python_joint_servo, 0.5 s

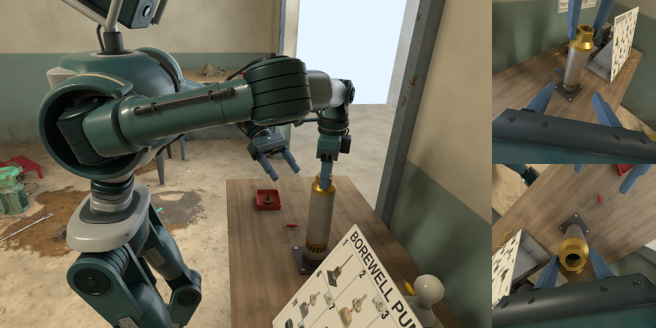R joints 107 19 -111 82 -72 78 82, 508 -70 263, 0 -1 -100, 39 92 -1, 55. L joints 55 54 -75 127 -132 36 22, 430 47 221, 45 -70 -55, -84 -54 0, 72. Torso joints 455. Base. Camera 268 -746 633, 6 90 -44, 100 -6 1
right.servo_j([1.868, 0.324, -1.940, 1.435, -1.249, 1.357, 1.429])
right.gripper.move(0.055)
left.servo_j([0.960, 0.941, -1.308, 2.210, -2.305, 0.633, 0.379])
left.gripper.move(0.072)
torso.move(0.455)
base.move(0.000, 0.000, 0.000)

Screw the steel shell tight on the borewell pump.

right.servo_j([1.817, 0.344, -1.862, 1.444, -1.319, 1.402, 0.381])
